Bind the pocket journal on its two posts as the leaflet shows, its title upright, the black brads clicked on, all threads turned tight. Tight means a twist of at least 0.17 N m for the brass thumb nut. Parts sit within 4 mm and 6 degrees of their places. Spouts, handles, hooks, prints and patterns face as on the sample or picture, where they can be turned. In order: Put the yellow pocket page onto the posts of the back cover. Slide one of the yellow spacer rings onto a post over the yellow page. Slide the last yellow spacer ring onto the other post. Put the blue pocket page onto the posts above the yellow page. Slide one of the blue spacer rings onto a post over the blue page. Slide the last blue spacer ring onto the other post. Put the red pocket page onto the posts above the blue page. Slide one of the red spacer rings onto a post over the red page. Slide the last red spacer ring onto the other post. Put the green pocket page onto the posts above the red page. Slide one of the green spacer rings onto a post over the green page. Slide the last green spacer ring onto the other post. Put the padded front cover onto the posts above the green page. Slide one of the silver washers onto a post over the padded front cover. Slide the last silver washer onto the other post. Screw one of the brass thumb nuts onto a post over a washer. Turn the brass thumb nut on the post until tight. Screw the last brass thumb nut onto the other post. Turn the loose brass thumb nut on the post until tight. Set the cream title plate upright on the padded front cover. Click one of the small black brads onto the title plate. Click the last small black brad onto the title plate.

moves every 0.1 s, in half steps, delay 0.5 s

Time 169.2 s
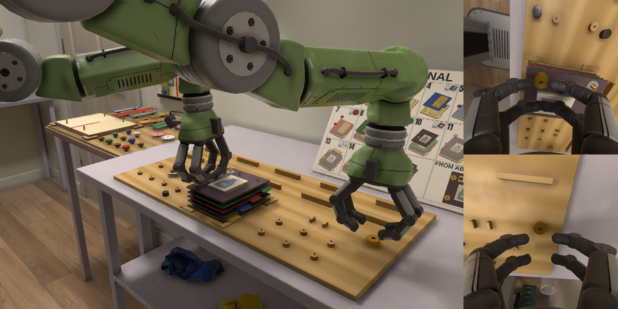C519 R559586389494600493579500439032t518476631i518524631m482524630r482477631e500507352 L488579430506600495566500575018t518517631i518483631m482495627r482507627e411518409

L489502501498568501500
Lt501488493i500521488m500509494r500491494
L500502500500504500500r500490494
hold
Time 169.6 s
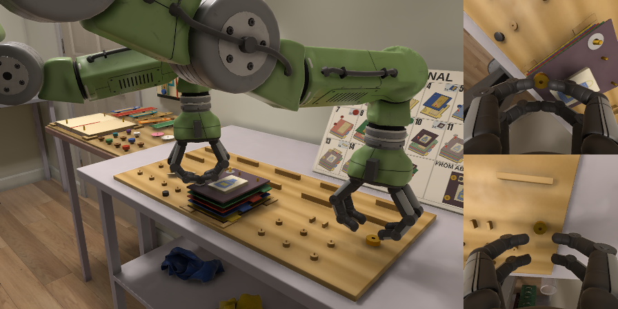C519 R559586389494600493579500439032t518476631i518524631m482524630r482477631e500507352 L485579429500600491600500503018t518517631i518483631m482495627r482507627e412520409

hold
L503502501498492501500t499491495i500516492m500507496r500493496
L503502501500480500500t500497499i500506498m500503499r500497499
L506502499500460500500t500501500i500500501m500499500r500501500
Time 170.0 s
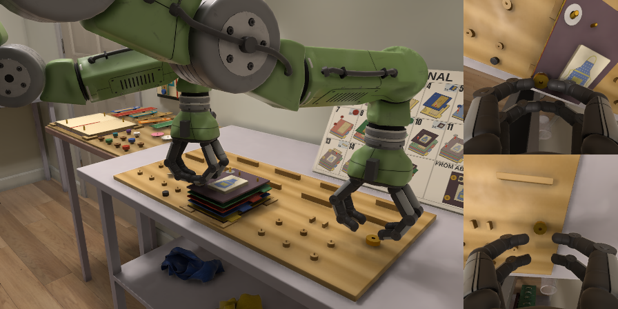C519 R559586389494600493579500439032t518476631i518524631m482524630r482477631e500507352 L483579429497600492593500463017t519517631i518483631m482495627r482507627e412521409

L509502500500440500500t500502500i500499500
L513502500499414498500t500503500i500498500m500498500r500502500
L513500500499394498500t500503500i500497500m500498500r500502500
L513500502500384500500t500505500i500494501m500493501r500507501
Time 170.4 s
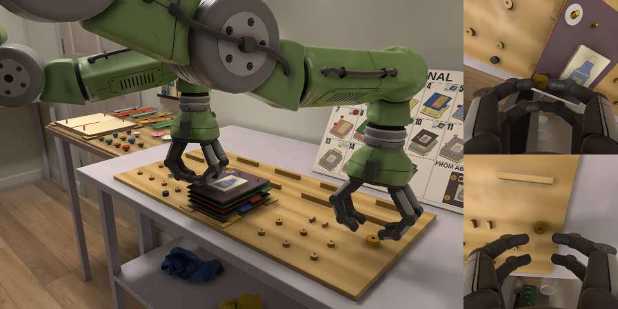C519 R559586389494600493579500439032t518476631i518524631m482524630r482477631e500507352 L483579429497600492594500466018t519517631i518483631m482495627r482507627e412521409

L513498507500382500500t500503500i500494500m500488502r500510502
L512498510500384500500t500501500i500498499m500489502r500510502
L509498513499384498500i500501499m500492502
L506500515499384498500r500504501
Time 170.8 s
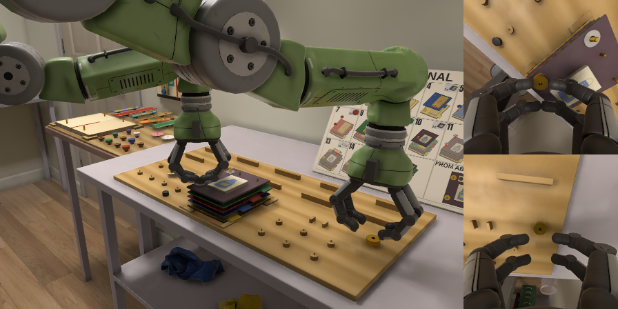C519 R560586389494600493579500439032t518476631i518524631m482524630r482477631e500507352 L486579429501600492599500515022t519519631i518481631m482493627r482509628e412520409

L501500518500384500500t500499500
L498498517500384500500i500501500
L495498516500384500500
L490500515500384500500
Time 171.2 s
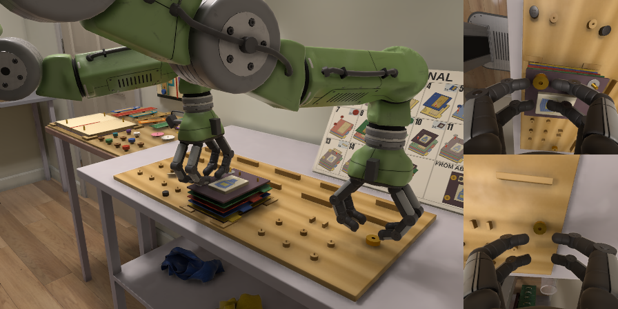C519 R560586389494600493579500439032t518476631i518524631m482524630r482477631e500507352 L489579431507600495554500584029t519522631i518477631m482482629r482518629e411518409

L489500513500386500500
L485500510500386500500
L483500507500384500500
L481498503500384500500
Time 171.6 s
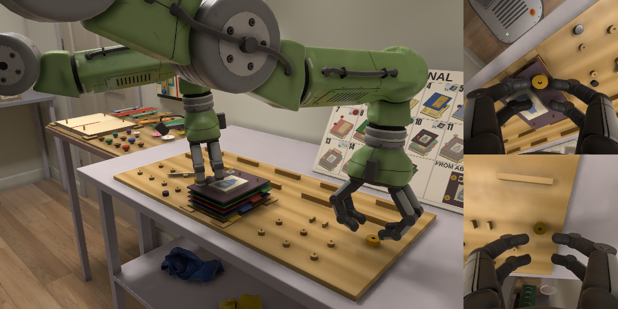C519 R560586389494600493579500439032t518476631i518524631m482524630r482477631e500507352 L489579435508600502472500596027t519521631i518478631m482480630r482521630e411516409

L480498501500384500500
L480498497501384502500
L481500494501384502500
L484500491500384500500
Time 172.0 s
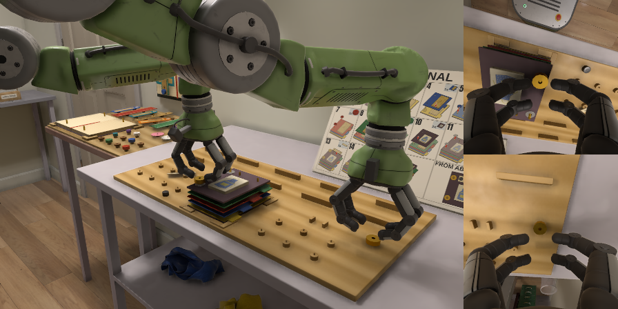C519 R560586389494600493579500439032t518476631i518524631m482524630r482477631e500507352 L487580438504600507410500543027t519521631i518479631m482480630r482521630e411513409

L486498487500384500500
L490498485500384500500
L492500484500386500500
L495500482502386499500
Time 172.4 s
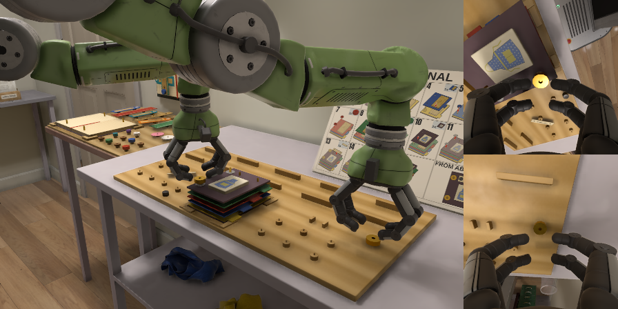C519 R560586389494600493579500439032t518476631i518524631m482524630r482477631e500507352 L483579438496600508408500461027t519521631i518479631m482480630r482521630e412510409

L499498482502384499500
L502500483500384500500
L506500486500392500500
L503500489500430500500
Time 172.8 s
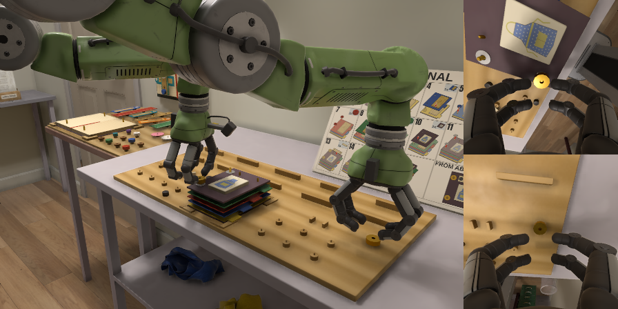C519 R560586389494600493579500439032t518476631i518524631m482524630r482477631e500507352 L480579435492600502469500405027t519521631i518479631m482480630r482521630e413506409

hold
hold
hold
L497498499499508498500t500495500i500506500m500504500r500495500
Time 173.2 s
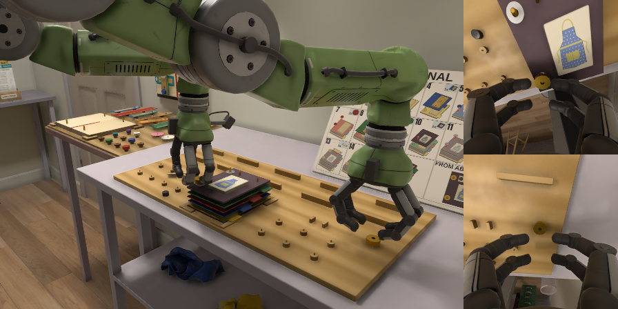C519 R560586389494600493579500439032t518476631i518524631m482524630r482477631e500507352 L480580432492600496550500413027t519521631i518479631m482480630r482521630e413502409

L499498498499516498500i500510500r500490500e500508500
L497500499500518500500i500505500m500504500r500495500
L496500502500518500500t500502500i500500499m500504501r500495501
L496500502500520500500i500500499m500504500r500497500
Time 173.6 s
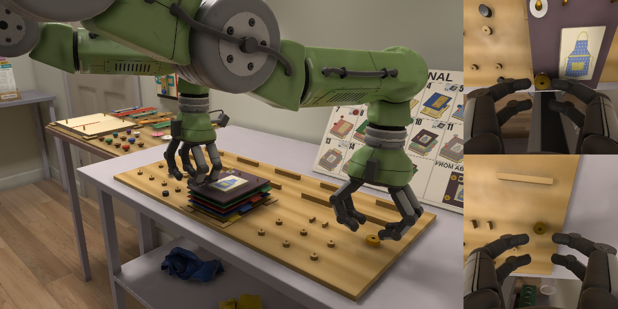C519 R560586389494600493579500439032t518476631i518524631m482524630r482477631e500507352 L481580431493600494567500425027t519521631i518479631m482480630r482521630e414501409

L496500502500524500500t500501500i500501500m500502500r500499500
L497500504500542500500t500496498i500507497m500504497r500496497
L496500509500566500500
L495500512500588500500t500496498i500507497m500504498r500496498
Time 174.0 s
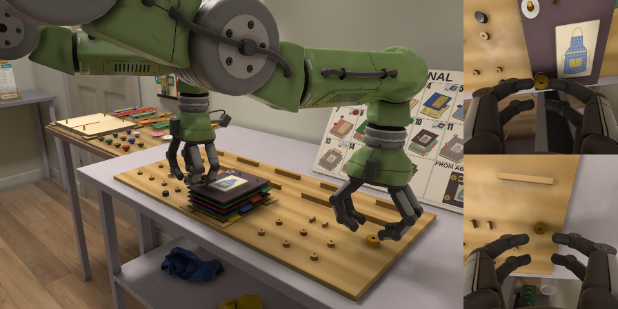C519 R559586389494600493579500439032t518476631i518524631m482524630r482477631e500507352 L481579431493600495559500419019t519518631i518483631m482484630r482514630e413502409

L497500515500604500500i500507498
L501500515500610500500t500496498i500508497r500498499
L503500514500612500500t499495498m500502499r500498499
L507502512500614500500i500509496m500502499r500497499
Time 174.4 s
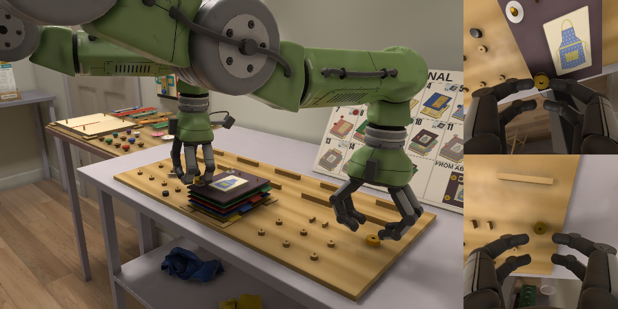C519 R560586389494600493579500439032t518476631i518524631m482524630r482477631e500507352 L480579432492600497536500407019t519518630i518483630m482488629r482511629e413503409

L508502511500612500500t500494498i500510496m500503499r500497499
L511502508500612500500t500493497i500511495m500503499r500497499
L513502507500612500500
L513502502502612499500t500492496i500513493m500504498r500496498
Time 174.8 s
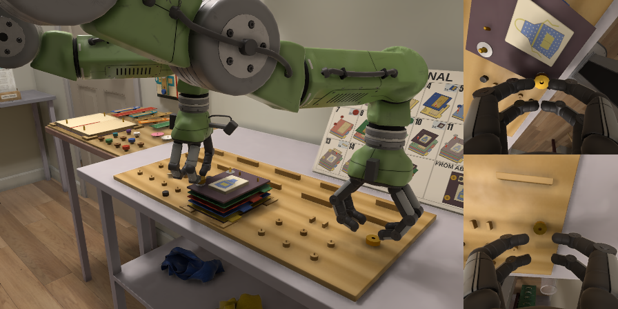C519 R560586389494600493579500439032t518476631i518524631m482524630r482477631e500507352 L481579435492600503463500407018t519518630i518484631m482491628r482508628e413505409

L513502500502614499500
L514502497500614500500i500515492m500505497r500495497
L512502493500612500500t500491496i500516492
L510502490502612499500t500490495i500516491m500506496r500494496
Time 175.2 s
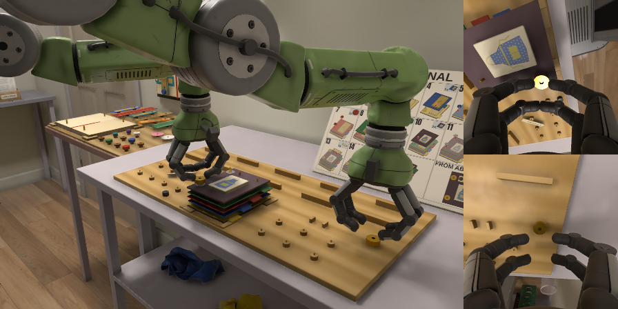C519 R560586389494600493579500439032t518476631i518524631m482524630r482477631e500507352 L483579438497600507407500464018t518518630i518484631m482492627r482506627e412509409

L510502488502612499500i500517491m500507496r500493496
L506502486500612500500i500518489r500493495
L503502485500612500500t500489494i500519489m500508495r500492495
L500502484500612500500
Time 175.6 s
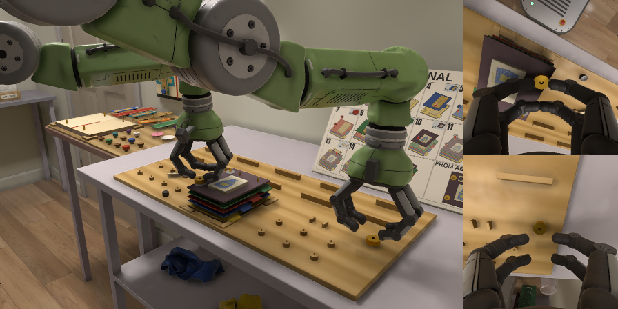C519 R560586389494600493579500439032t518476631i518524631m482524630r482477631e500507352 L487579437503600507410500544018t518517630i518484631m482493627r482505627e412511409

L498502483500612500500t500488493i500520488m500510494r500490494
L494502485499614498500i500521488
L490502485499614498500t500487493i500522487m500511493r500489493
L488502486500612500500
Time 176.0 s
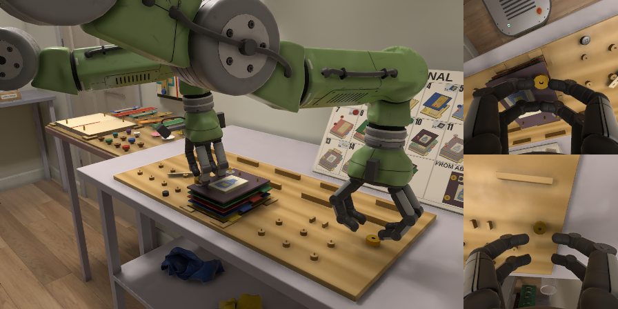C519 R560586389494600493579500439032t518476631i518524631m482524630r482477631e500507352 L489579435508600503470500596018t518517630i518483631m482493627r482505627e411514409

L485502490500612500500
L485502492498612501500
L482502496498610501500
L483502498500600500500
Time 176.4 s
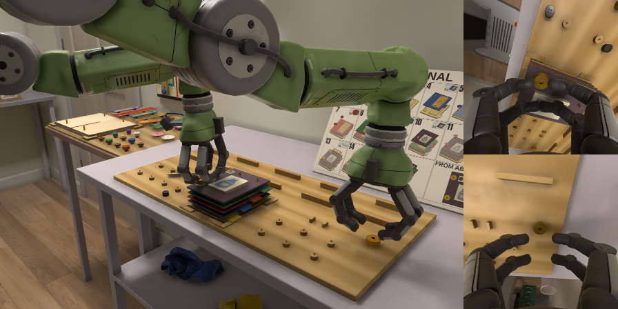C519 R559586389494600493579500439032t518476631i518524631m482524630r482477631e500507352 L489579431508600496550499587018t519517630i518483631m482493627r482505627e411516409

L485502501500588500500
L488502502498572501500
L492502502498542501500
Le500528500
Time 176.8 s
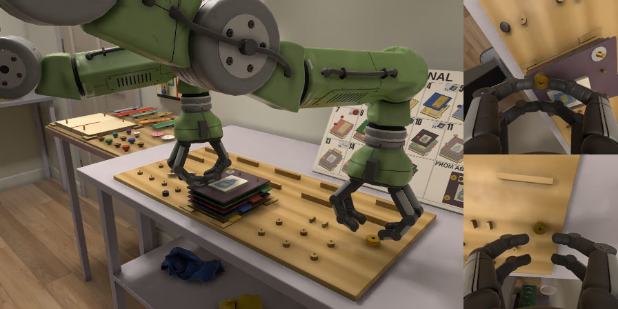C519 R560586389494600493579500439032t518476631i518524631m482524630r482477631e500507352 L486579429502600492597500523018t519517630i518483631m482493627r482505627e411517409

hold
L499502498
hold
L499502498500496500500t500492496i500515492m500507496r500493496
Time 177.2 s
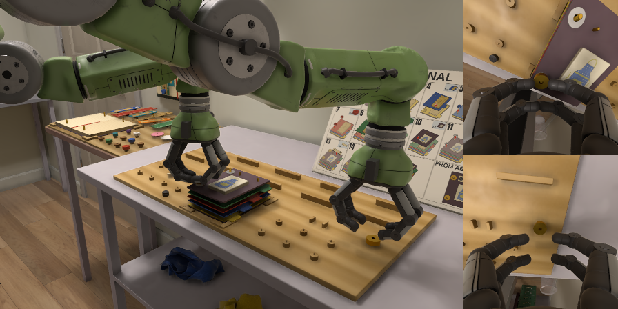C519 R560586389494600493579500439032t518476631i518524631m482524630r482477631e500507352 L483579429497600492594500465018t519517631i518483631m482493627r482505627e412519409

L499502498500490500500t500498499i500504498m500502499r500498499
L501502497500478500500t500501500i500499500m500499500r500501500
L505502497498456501500t500502500i500498500r500502500
L508502498498434501500t500503500i500497500m500498500r500502500
L512500501500408500500t500503500i500497500m500497500r500503500
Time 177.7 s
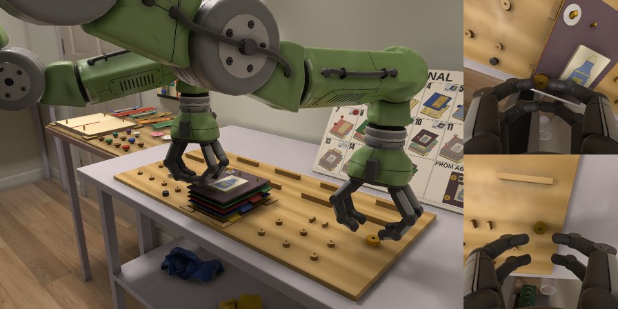C519 R559586389494600493579500439032t518476631i518524631m482524630r482477631e500507352 L483579429497600492593500462018t519517631i518483631m482493627r482505627e412522409

L514498501500392500500t500505500i500494500m500491501r500510501
L515498503500386500500t500502500i500496500m500490502r500512502
L514500509502384499500i500499500m500492502r500510502
L511498512502384499500t500499500m500495502r500506502
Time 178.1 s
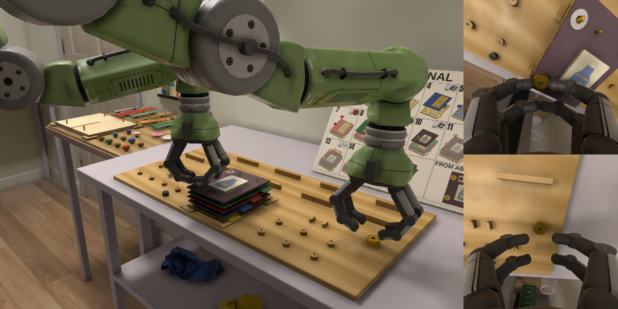C519 R560586389494600493579500439032t518476631i518524631m482524630r482477631e500507352 L484580429498600492598500478019t519518630i518483631m482492627r482506627e412522409

L507500512499384498500
L506498515499384498500t500499500i500501500r500502501
L501500518500384500500
L496498518500386500500
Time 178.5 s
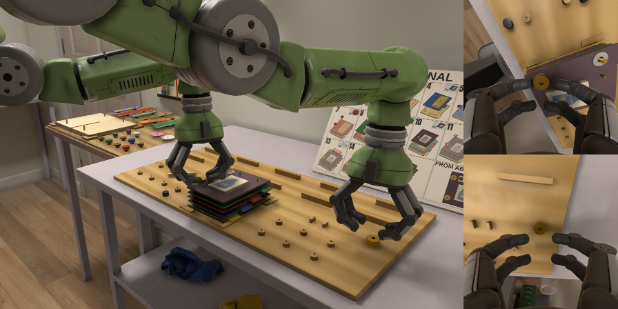C519 R560586389494600493579500439032t518476631i518524631m482524630r482477631e500507352 L487580429504600493587500549029t519523630i518477631m482484628r482515628e412520409

L494498514500386500500
L491498514500384500500
L488500511500384500500
L485500510500384500500
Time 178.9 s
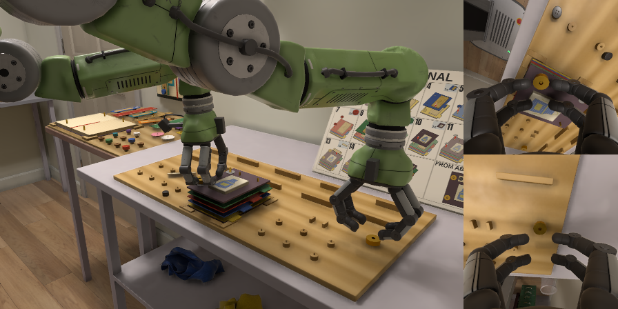C519 R560586389494600493579500439032t518476631i518524631m482524630r482477631e500507352 L489580433508600498520500598028t519522630i518478631m482480630r482520630e411518409

L481500508500386500500
L481498503500384500500
L481498499500384500500
L482500496501384502500
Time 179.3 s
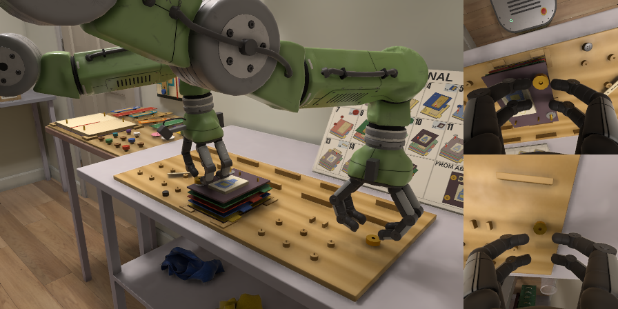C519 R560586389494600493579500439032t518476631i518524631m482524630r482477631e500507352 L488580436507600505440500580027t519521630i518479631m482480630r482521630e411516409

L483500493501384502500
L484498491500384500500
L486498487500384500500
L490500485500384500500
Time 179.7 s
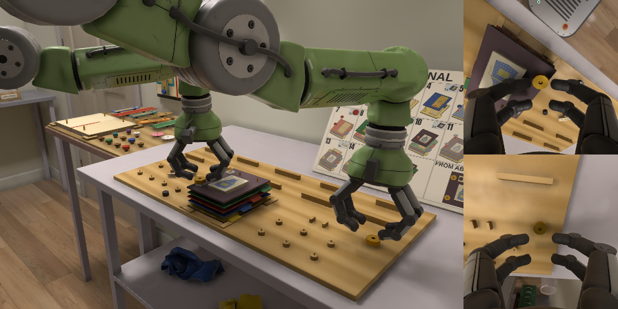C519 R560586389494600493579500439032t518476631i518524631m482524630r482477631e500507352 L485580438501600508400500509027t519521630i518479631m482480630r482521630e412513409

L493500483500384500500
L495500482500384500500
L499498482502384499500
L502498483502384499500
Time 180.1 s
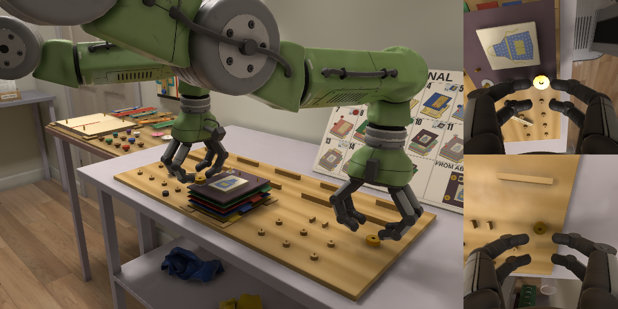C519 R560586389494600493579500439032t518476631i518524631m482524630r482477631e500507352 L482580437494600506428499431027t519521630i518479631m482480630r482521630e413509409

L504500486500398500500
L502500492500440500500
hold
hold
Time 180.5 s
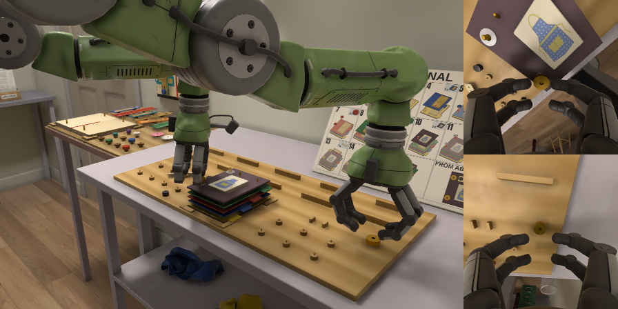C519 R560586389494600493579500439032t518476631i518524631m482524630r482477631e500507352 L480580433491600499504499400027t519521630i518479631m482480630r482521630e413505409

L497498499500510500500t500499500i500501500r500499500
L497498499500516500500t500495500i500505500m500504500r500495500e500508500
L498498501500518500500
L498500501500520500500t500496500i500505500m500504500r500495500
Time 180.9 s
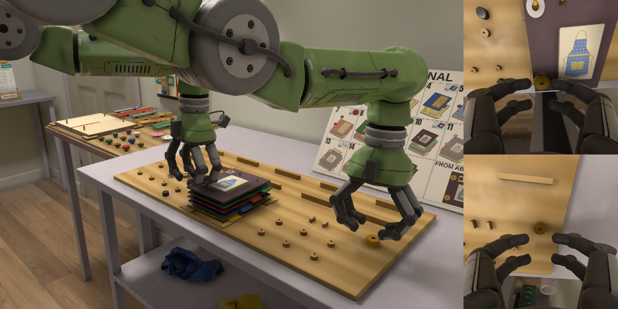C519 R560586389494600493579500439032t518476631i518524631m482524630r482477631e500507352 L481580431494600494566500425027t519521630i518479631m482480630r482521630e414502409

L496498502500520500500t500502500i500501500m500504500r500495500
L496500502500522500500m500504501
L496500505500542500500i500500499m500504500r500496500
L496500509500566500500t500496498i500507497m500504498r500496498
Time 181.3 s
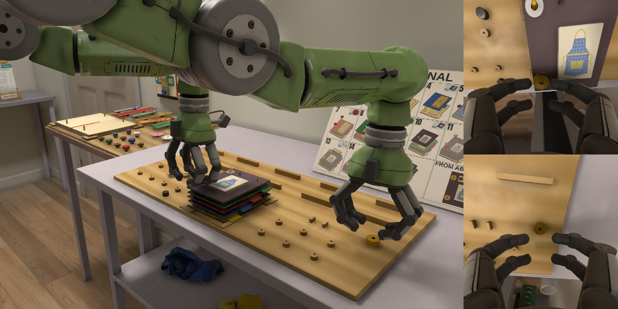C519 R560586389494600493579500439032t518476631i518524631m482524630r482477631e500507352 L481580431493600495562500422024t519520630i518480631m482480630r482520630e413503409

L496500514500588500500i500507497
L499500514499604498500t500495499i500507498m500503498r500497498
L500500513500610500500
L503502514500612500500t500495498i500508497m500502499r500498499
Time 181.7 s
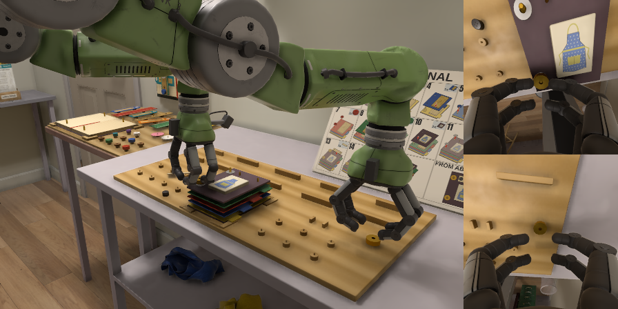C519 R560586389494600493579500439032t518476631i518524631m482524630r482477631e500508352 L481580431493600496550500413021t519519631i518482631m482485630r482514630e413503409

L507502512500612500500t500495498i500509496m500502499r500497499
L508502511500612500500t500494498i500510496m500503499r500497499
L512502510501612502500
L513502507501612502500t500493497i500512495m500503499r500497499
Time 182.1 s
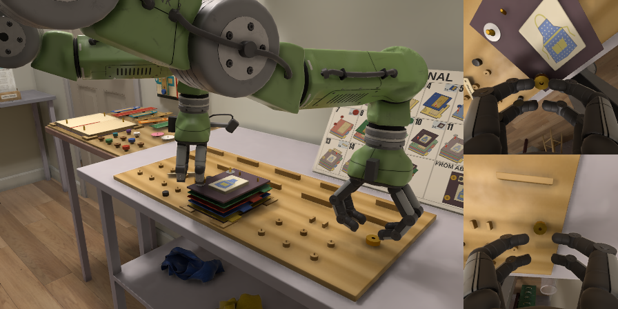C519 R560586389494600493579500439032t518476631i518524631m482524630r482477631e500508352 L480580434492600500492500400018t519518630i518483630m482489629r482510628e413506409

L514502504500612500500t500492496i500512494m500504498r500496498
L514502501500612500500i500513494
L514502497500612500500t500491496i500514493m500504498r500496498
L512502493502612499500t499490495i500515492m500505497r500495497
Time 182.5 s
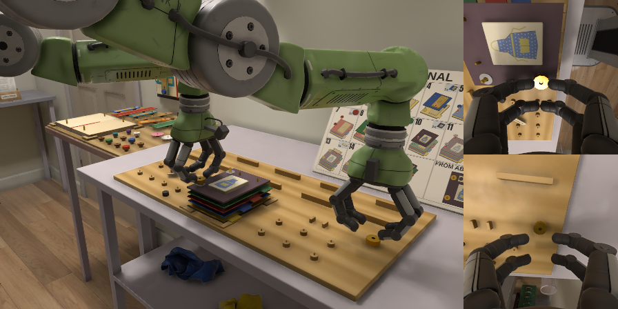C519 R560586389494600493579500439032t518476631i518524631m482524630r482477631e500508352 L482580437495600506422500438018t519517631i518483631m482492628r482507627e412509409

L511504492499612498500
L510504488500612500500t500490494i500517491m500507496r500494496
L509502486500612500500
L506504486500612500500t500489494i500518490m500508495r500492495
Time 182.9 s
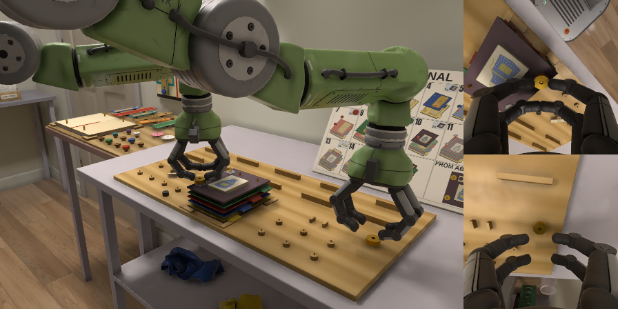C519 R560586389494600493579500439032t518476631i518524631m482524630r482477631e500508352 L486580438501600508401499515018t519517631i518484631m482493627r482506627e412512409

L502504483499612498500
L499502482499612498500t500488493i500520489m500509494r500491494
L495502482499614498500
L492504484499614498500t500486492i500521487m500511493r500489493
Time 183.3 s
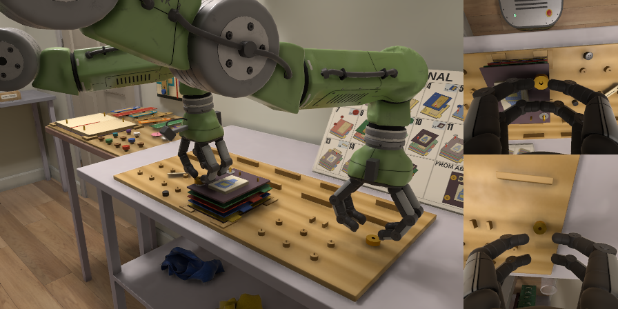C519 R559586389494600493579500439032t518476631i518524631m482524630r482477631e500508352 L488580436506600505443500582018t518517631i518483631m482493627r482506627e411514409

L488504486500612500500
L486504487500612500500i500523487m500512493r500489493
L484504491500612500500
L483504493498612501500
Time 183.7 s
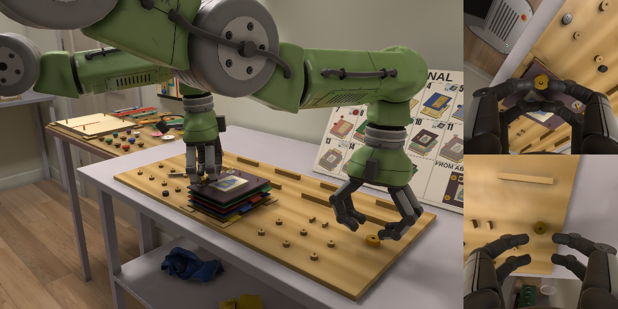C519 R559586389494600493579500439032t518476631i518524631m482524630r482477631e500508352 L489580432508600499521500598018t518517631i518483631m482493627r482506627e411516409

L482504496498612501500i500521488m500510494r500490494
L482504501498604501500t500487493m500509494r500491494
L488504499498568501500t500488493i500520488
Li500520489m500508495r500492495
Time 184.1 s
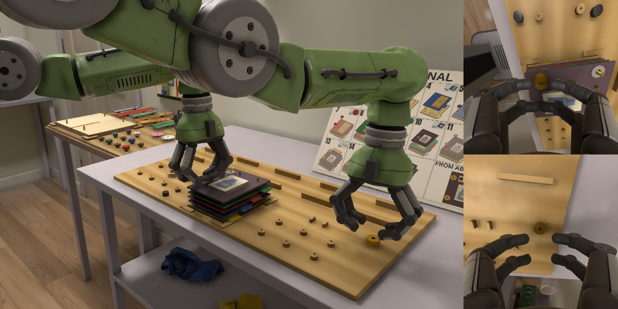C519 R559586389494600493579500439032t518476631i518524631m482524630r482477631e500508352 L487580430504600494586499551018t519517631i518483631m482494627r482505626e411518409

Li500519489
hold
Lt500491495i500515492m500506496r500494496
L498504496500492500500t500497499i500506498m500502499r500498499
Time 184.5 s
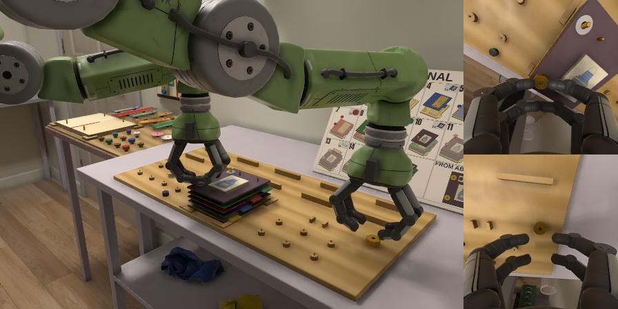C519 R560586389494600493579500439032t518476631i518524631m482524630r482477631e500508352 L484580429498600492596500474018t519517631i518483631m482494627r482505627e412520409

L501504497500480500500t500501500i500500501m500499500r500501500
L503504496498460501500t500502500i500499500m500499500r500501500
L507502496497440499500t500503500i500498500m500498500r500502500
L511502499499416498500t500503500i500497500m500498500r500502500
